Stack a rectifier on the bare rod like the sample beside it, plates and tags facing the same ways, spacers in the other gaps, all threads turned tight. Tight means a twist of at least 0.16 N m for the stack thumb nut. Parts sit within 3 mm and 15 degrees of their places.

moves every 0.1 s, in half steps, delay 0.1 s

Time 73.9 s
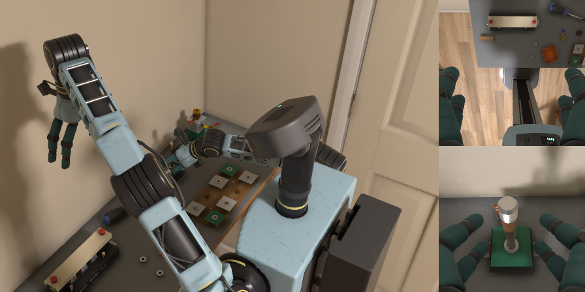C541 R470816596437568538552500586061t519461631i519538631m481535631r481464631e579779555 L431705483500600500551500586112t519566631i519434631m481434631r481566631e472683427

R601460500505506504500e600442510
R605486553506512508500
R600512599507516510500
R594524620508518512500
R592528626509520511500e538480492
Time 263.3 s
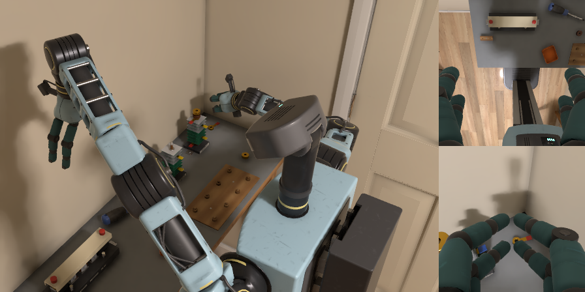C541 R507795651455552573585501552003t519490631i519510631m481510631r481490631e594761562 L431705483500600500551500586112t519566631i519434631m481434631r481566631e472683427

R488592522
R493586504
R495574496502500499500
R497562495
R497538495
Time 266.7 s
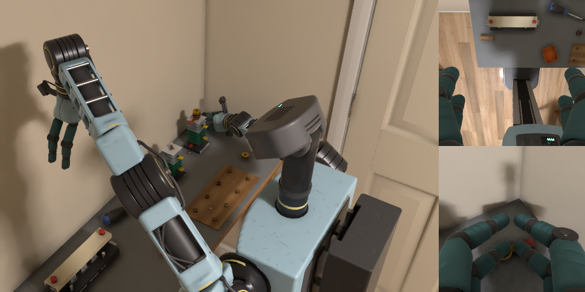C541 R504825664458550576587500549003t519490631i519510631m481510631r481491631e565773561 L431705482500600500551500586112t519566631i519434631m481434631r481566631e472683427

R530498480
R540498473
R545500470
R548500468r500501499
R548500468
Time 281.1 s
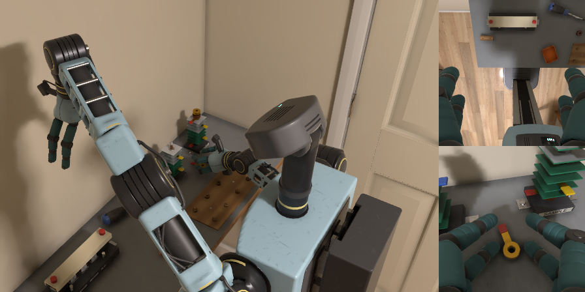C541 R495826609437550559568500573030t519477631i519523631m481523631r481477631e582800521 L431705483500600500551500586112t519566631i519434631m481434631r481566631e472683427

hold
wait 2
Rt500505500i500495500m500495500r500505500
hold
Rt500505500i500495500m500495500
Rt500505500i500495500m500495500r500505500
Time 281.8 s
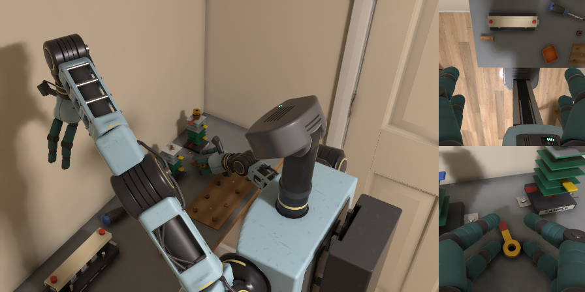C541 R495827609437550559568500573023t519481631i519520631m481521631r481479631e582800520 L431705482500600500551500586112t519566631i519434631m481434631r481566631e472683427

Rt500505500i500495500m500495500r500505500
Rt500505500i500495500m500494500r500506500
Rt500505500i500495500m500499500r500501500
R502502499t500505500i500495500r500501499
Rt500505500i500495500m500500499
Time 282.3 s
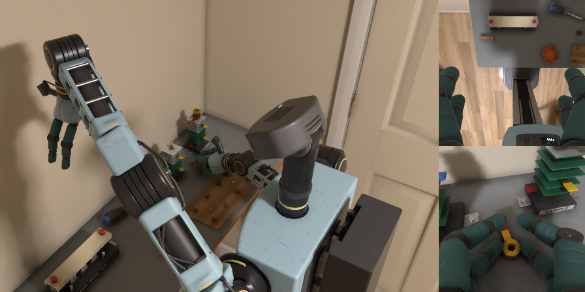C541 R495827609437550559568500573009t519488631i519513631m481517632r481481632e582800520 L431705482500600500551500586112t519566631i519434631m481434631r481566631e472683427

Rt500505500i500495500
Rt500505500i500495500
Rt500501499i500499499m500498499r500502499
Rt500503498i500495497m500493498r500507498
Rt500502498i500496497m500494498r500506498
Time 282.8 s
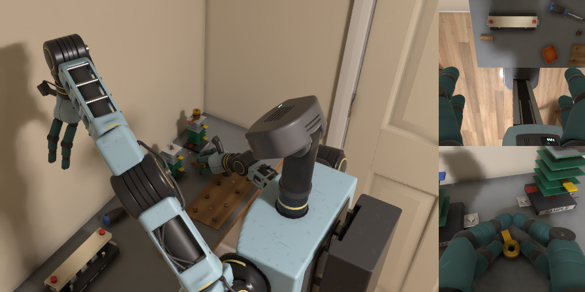C541 R495827609437550559568500573000t519494631i519508631m481517631r481481631e582800520 L431705482500600500551500586112t519566631i519434631m481434631r481566631e472683427

Rt500503499i500495498m500493498r500508498
Rt500502500i500497499m500495499r500506499
hold
Rt500502499r500506498
Rr500506498
hold
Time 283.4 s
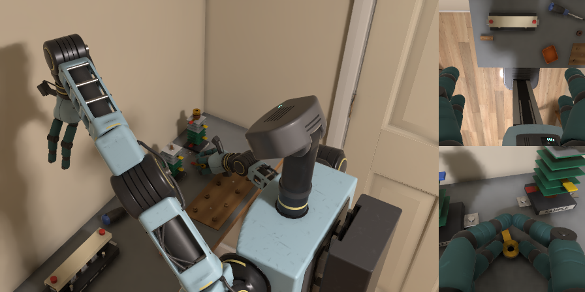C541 R495827609437550559568500573000t519494631i519507631m481516631r481481631e582800520 L431705482500600500551500586112t519566631i519434631m481434631r481566631e472683427

hold
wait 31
R502490499
R501476497500498500500
R504452495500494500500
R507432488501488502500
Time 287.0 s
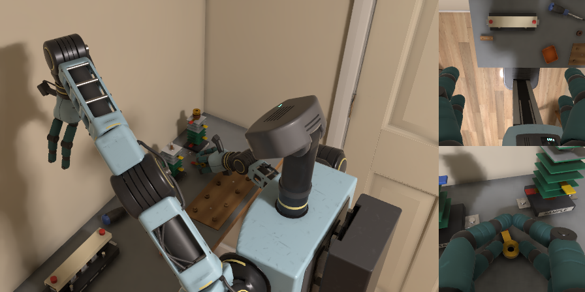C541 R495825609436550559568500573000t519494630i519507631m481516631r481481631e582800521 L431705483500600500551500586112t519566631i519434631m481434631r481566631e472683427

R515410476501466502500
R519400461500444500500
R511402452499422498500
R498414453499412498500
R482428462500408500500
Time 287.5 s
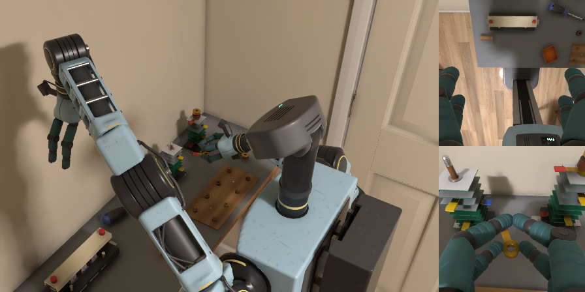C541 R497806602421550534539500592000t519494630i519507631m481516631r481481631e597791532 L431705483500600500551500586112t519566631i519434631m481434631r481566631e472683427

R468436471498408501500
R454438478499408503500
R443438487499410503500
R436438497499414503500
R433440504501420502500
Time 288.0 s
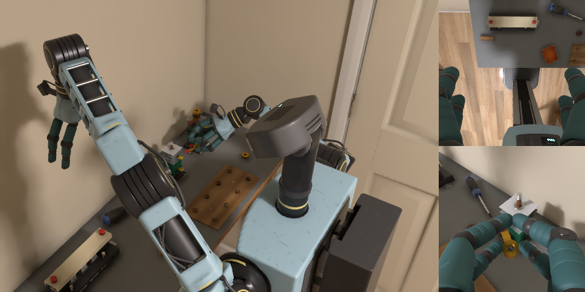C541 R488794595417550477473500596000t519494630i519507631m481516631r481481631e591777553 L431705483500600500551500586112t519566631i519434631m481434631r481566631e472683427

R440446504501436502500
R452456501502456499500
R473472499502476499500
R489484498
hold
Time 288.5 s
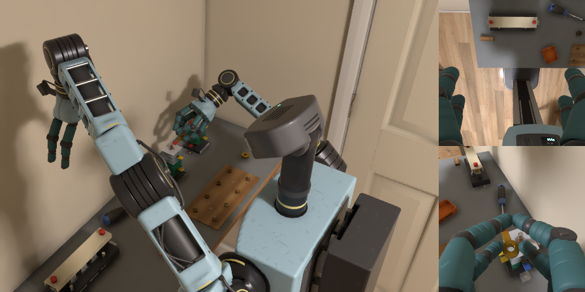C541 R478785596431550447439500579000t519494630i519507631m481516631r481481631e563766564 L430705483500600500551500586112t519566631i519434631m481434631r481566631e472682426

hold
hold
hold
R476502497500500500500
R457504497500498500500
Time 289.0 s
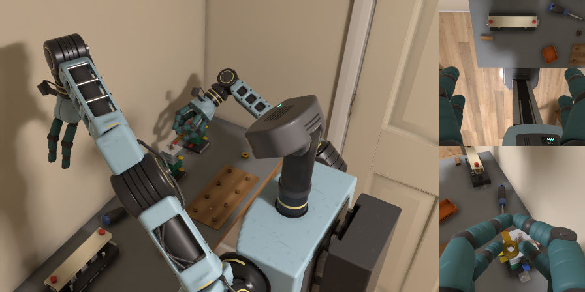C541 R477785596432550447439500579000t519494630i519507631m481516631r481481631e562765564 L431705483500600500551500586112t519566631i519434631m481434631r481566631e472682426

R451504492500496500500
R461506485
R480508484
R493510490
R500510493
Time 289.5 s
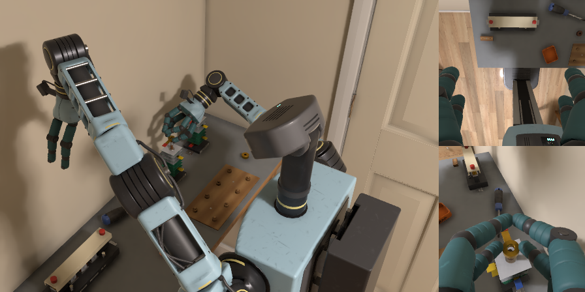C541 R469787595433550445437500578000t519494630i519507631m481516631r481481631e553763564 L430705483500600500551500586112t519566631i519434631m481434631r481566631e472682426

R501510494
R499512496
R501514497
R501520497
R502524496
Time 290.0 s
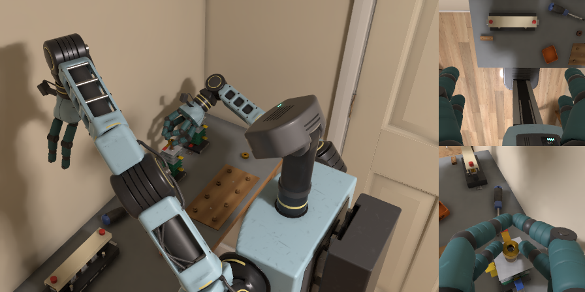C541 R469790595433550446437500578000t519494630i519507631m481516631r481481631e553764563 L431705483500600500551500586112t519566631i519434631m481434631r481566631e472682426

R502526496
R502524496
hold
hold
R501500497
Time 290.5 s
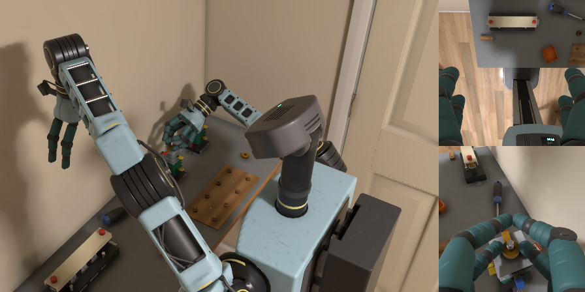C541 R469795595433550446437500578000t519494630i519507631m481516631r481481631e552765563 L431705483500600500551500586112t519566631i519434631m481434631r481566631e472682426

hold
hold
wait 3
R501496494
hold
R502496496
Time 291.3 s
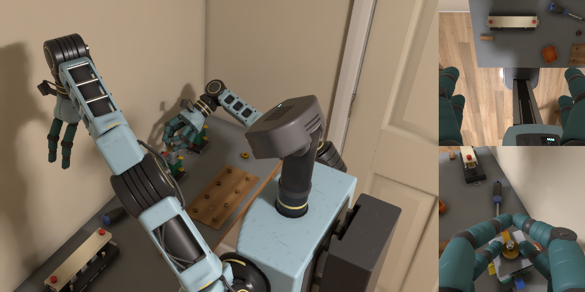C541 R469795594433550446437500578000t519494630i519507631m481516631r481481631e552765563 L431705483500600500551500586112t519566631i519434631m481434631r481566631e472682426

hold
hold
hold
Rt500501499
R502500496t500497500i500501500m500499499r500503499
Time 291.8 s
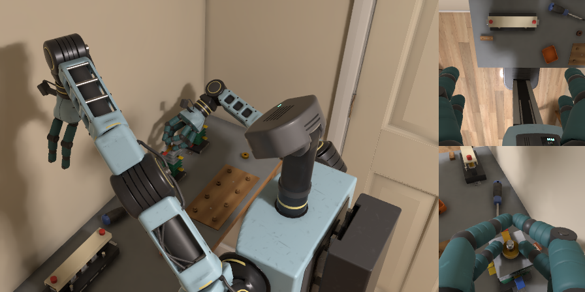C541 R469795595433550446437500578000t519494630i519507631m481516631r481481631e552765563 L431705483500600500551500586112t519566631i519434631m481434631r481566631e472682426

Rt500487501i500511501m500505500r500497500
R502498496t500484501i500518501m500510500r500493500
R506482501t500484500i500517500m500510500r500492500
R516464509m500507500
R545446528r500497500
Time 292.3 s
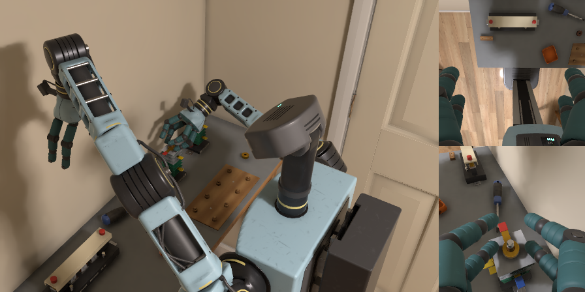C541 R470794595433550446437500578031t519476631i519523631m481525631r481475631e552765563 L431705483500600500551500586112t519566631i519434631m481434631r481566631e472682426

R570442540501504502500t500498500i500502500
R575468515501514502500
R560502472500524500500
R548528434500532500500
R532544407500542500500
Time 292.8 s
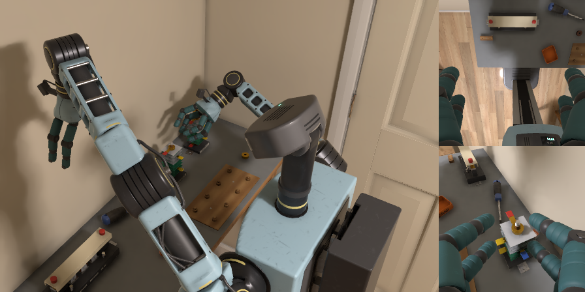C541 R482788598428551453445500584037t519474631i519527631m481527631r481473631e565767564 L431705483500600500551500586112t519566631i519434631m481434631r481566631e472682426

R515556386498556501500
R495572374498566501500
R474582371498574501500
R457588385499574503500e546556418
R440592403499566506500e489588401
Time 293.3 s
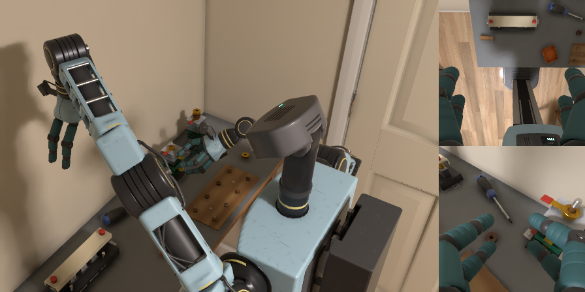C541 R482803575415552490488500599037t519473631i519527631m481527631r481473631e596778550 L431705482500600500551500586112t519566631i519434631m481434631r481566631e472683427

R438582429500554507500e453602390
R446566452501538504500
R464544471501524502500
R480524484500512500500
hold
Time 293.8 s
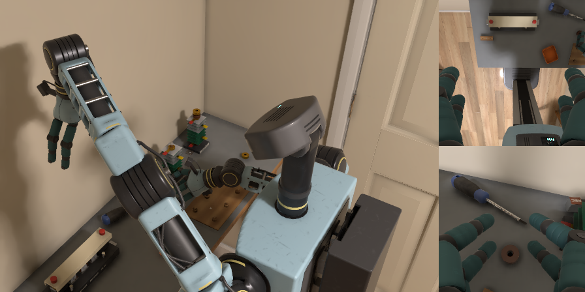C541 R471818564415550518521500598037t519473631i519527631m481527631r481473631e591795530 L431705483500600500551500586112t519566631i519434631m481434631r481566631e472683427

hold
hold
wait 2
R502514499
R503528501
R503540501
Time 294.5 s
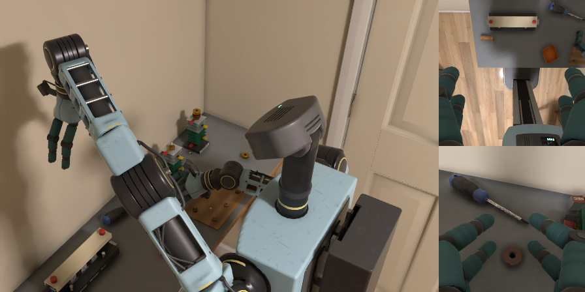C541 R470819564415550519522500598037t519473631i519527631m481527631r481473631e589796528 L431705483500600500551500586112t519566631i519434631m481434631r481566631e472683427

R503538501
R502526499
hold
hold
hold
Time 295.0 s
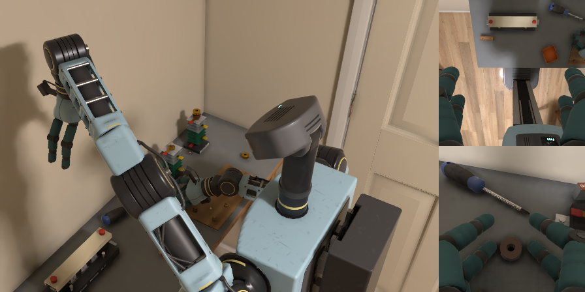C541 R470826564415550519522500598037t519473631i519527631m481527631r481473631e589796527 L431705483500600500551500586112t519566631i519434631m481434631r481566631e472683427

Rm500494500r500506500
Rm500495501r500505501
Rm500495501r500505501
Rm500494500r500506500
Rm500493499r500507499
Rm500493499r500507499
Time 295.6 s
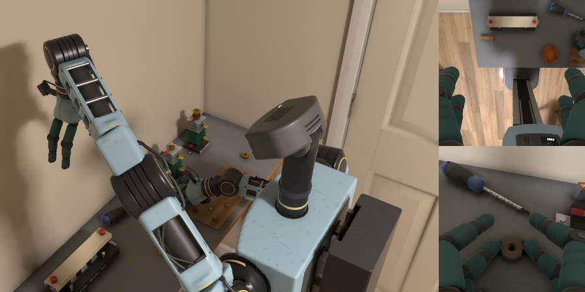C541 R470826564415550519522500598037t519473631i519527631m481521632r481479632e589796527 L431705483500600500551500586112t519566631i519434631m481434631r481566631e472683427

Rm500493499r500507499
hold
hold
R501488497
R502474499
R503450501500502500500m500493498
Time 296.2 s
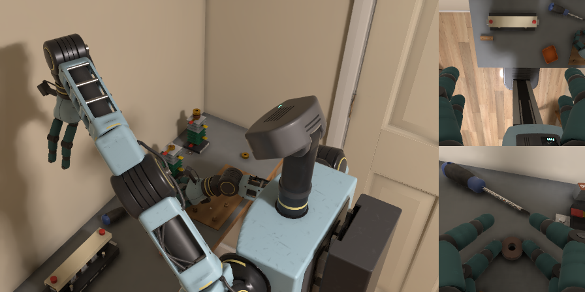C541 R470825564415550519522500598037t519473631i519527631m481520633r481480632e589796527 L431705483500600500551500586112t519566631i519434631m481434631r481566631e472683427

R504430509500504500500
R509404528500508500500
R513386549500514500500
R519376569500520500500e482486538
R524378583500524500500
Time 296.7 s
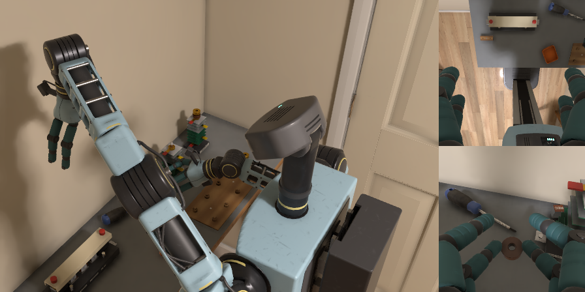C541 R472807570417550523527500596037t519473631i519527631m481520632r481480632e588796529 L431705483500600500551500586112t519566631i519434631m481434631r481566631e472683427

R526388589502526499500
R526404589502526499500
R521426575501522502500
R516450557501516502500
R510472529501510502500
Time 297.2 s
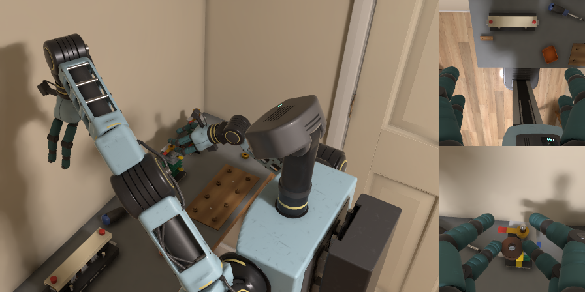C541 R477787588422550537543500590037t519473631i519527631m481520632r481480632e583792538 L431705483500600500551500586112t519566631i519434631m481434631r481566631e472682427

hold
R501496502
hold
R501498497
R497498499
R478502507
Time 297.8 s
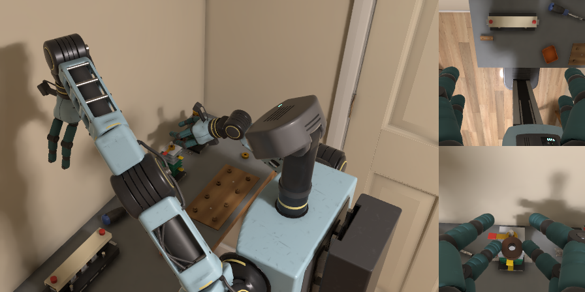C541 R478784591423550540546500589037t519473631i519527631m481520632r481480632e582792540 L431705483500600500551500586112t519566631i519434631m481434631r481566631e472682427

R461504517
R455508518
R462508516
R478510507
R492510503
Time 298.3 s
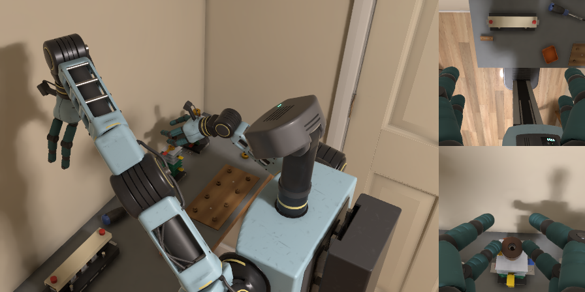C541 R470786595423550540546500589037t519473631i519527631m481520632r481480632e575791542 L431705483500600500551500586112t519566631i519434631m481434631r481566631e472682427

R499510498 L504498495
R501508497
R501510497
R501514497
R501516497e504500502
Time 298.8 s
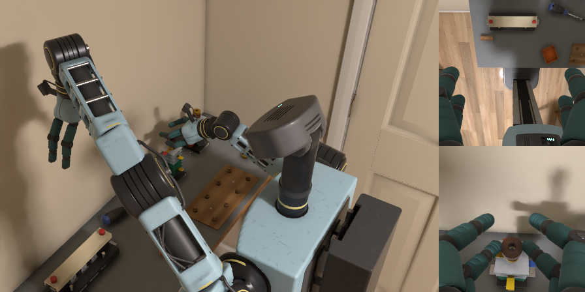C541 R470788595423550540546500589037t519473631i519527631m481520632r481480632e575792542 L431705483500600500551500586112t519566631i519434631m481434631r481566631e472682427

R501516497
R502514499
R502514499
hold
R501504497
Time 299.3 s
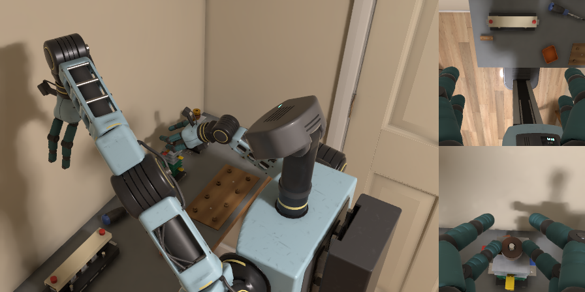C541 R470792595423550540546500589037t519473631i519527631m481520632r481480632e576792541 L431705483500600500551500586112t519566631i519434631m481434631r481566631e472683427

hold
hold
hold
Rm500497499r500503499
R501500497m500501500r500501500
Rt500498500i500502500m500502500r500498500
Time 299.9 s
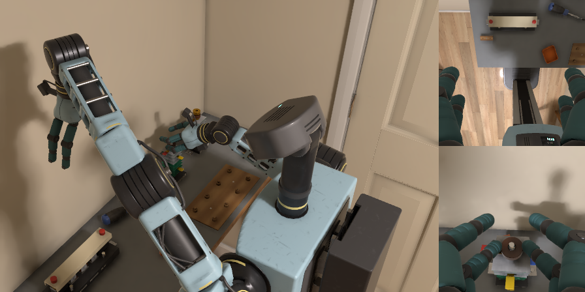C541 R470793595423550540546500589037t519473631i519527631m481520633r481480632e576792541 L431705483500600500551500586112t519566631i519434631m481434631r481566631e472683427

R502498496t500495500i500505500m500504500r500496500
R509490492t500495500i500505500m500511499r500488499
R521486488501498497500t500499500i500502500m500510499r500490499
R550492488496482486500m500506499r500494499
R575504490489464473500t500501500m500501499
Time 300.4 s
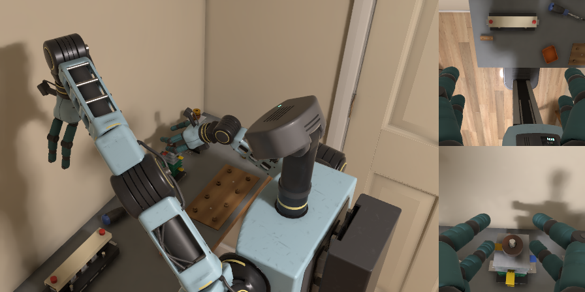C541 R472792594423550540546500589045t519469631i519531631m481530632r481470632e577792541 L431705483500600500551500586112t519566631i519434631m481434631r481566631e472683427

R585512505487444458500r500500499
R580516519487432448500
R570516533490424442500
R562516538495422438500
R557514542502422438500
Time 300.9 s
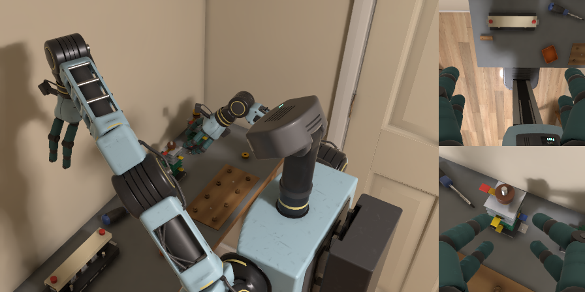C541 R488796597436577503503499600044t519470631i519530631m481530631r481469631e586778554 L431705483500600500551500586112t519566631i519434631m481434631r481566631e472683427

R554512541510422440500
R553514539519422442500
R549516537527422443500
R545518535534424446500
R542520534537422451500
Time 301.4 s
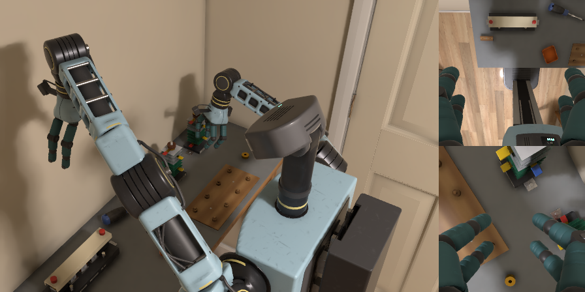C541 R500800606479597488446499584044t519470631i519530631m481530631r481469631e572764566 L431705483500600500551500586112t519566631i519434631m481434631r481566631e472683427

R544524533534418465500
R548530535524412479500
R553536537515406490500
R553540537508402497500
R553540537503400501500
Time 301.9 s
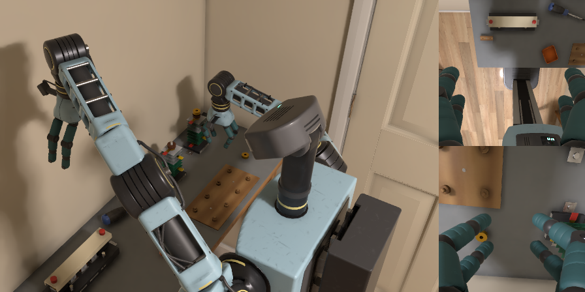C541 R511807614501600503406500535044t519470631i519530631m481530631r481469631e571760567 L431705483500600500551500586112t519566631i519434631m481434631r481566631e472683427

R554540534500402500500
R554540531500402500500
R552540528502402499500
R551536526502406499500
R548534521500414500500
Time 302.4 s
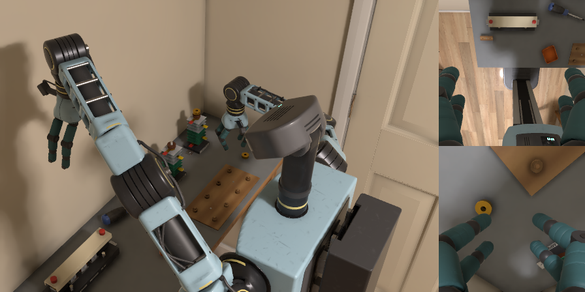C541 R522816622499600503407500463044t519470631i519530631m481530631r481469631e578758567 L431705483500600500551500586112t519566631i519434631m481434631r481566631e472683427

R540526517500430500500
R531520511500446500500
R518510505502468499500
R510504501
hold
